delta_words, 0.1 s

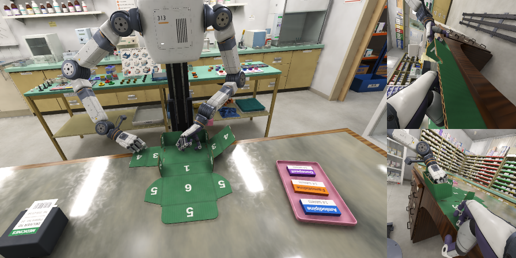R -293 575 729, 51 86 4, 72 -40 -57, 30, tips 16 15 107, 16 78 108, 7 43 74, -10 40 66, -22 40 59. L -49 566 686, 5 84 -54, 99 4 15, 30, tips 14 -16 107, 16 -78 107, 6 -44 74, -10 -40 66, -22 -39 60. Base. Camera 569, -3 53 85, 100 5 0

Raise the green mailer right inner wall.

R right 1 down 1 near 2 tipaway 0 open 1t500500500i500500500m500500500r500499499l500500499 L right 2 down 15 away 3 tipaway 1 tipleft 1 open 4t510504502i500500500m500500500r500500499l500500500 B500500500
